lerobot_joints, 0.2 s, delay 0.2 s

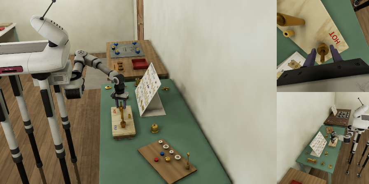R joints -89 107 96 139 84 73 -112, 540 112 80, 1 0 -100, -90 43 -1, 46. Torso joints 673. Base. Camera 474 -1448 1027, 11 88 -47, 99 -14 -3
{"j1.pos": -89.3, "j2.pos": 106.5, "j3.pos": 96.4, "j4.pos": 139.0, "j5.pos": 84.0, "j6.pos": 73.1, "j7.pos": -112.4, "grip.pos": 42, "t1.pos": 673.5, "forward.pos": 0.0, "left.pos": 0.0, "turn_left.pos": 0.0}

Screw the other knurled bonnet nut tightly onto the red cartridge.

{"j1.pos": -89.1, "j2.pos": 107.7, "j3.pos": 96.9, "j4.pos": 138.9, "j5.pos": 83.3, "j6.pos": 71.9, "j7.pos": -134.4, "grip.pos": 21, "t1.pos": 673.4, "forward.pos": 0.0, "left.pos": 0.1, "turn_left.pos": 0.0}
